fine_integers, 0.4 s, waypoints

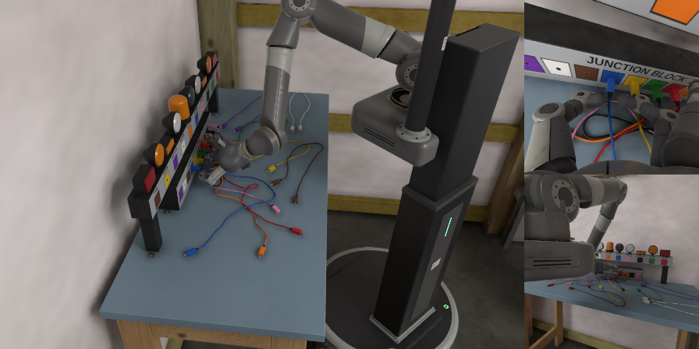R 457 513 891, 66 49 -56, 69 -70 20, 19, tips 0 -22 158, 30 124 157, 0 20 160, -30 129 152. Base. Camera -620 1118 1778, 63 -50 -60, -62 -78 0
45669,51344,89138,-23720,-11286,-13650,1903,0,-2231,15792,3034,12407,15719,0,2001,15988,-3034,12930,15221,0,0,0

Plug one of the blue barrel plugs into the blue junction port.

45667,51524,88908,-23743,-11274,-13655,853,0,-1667,15793,3034,12424,15705,0,1375,15991,-3034,12477,15691,-3,2,0
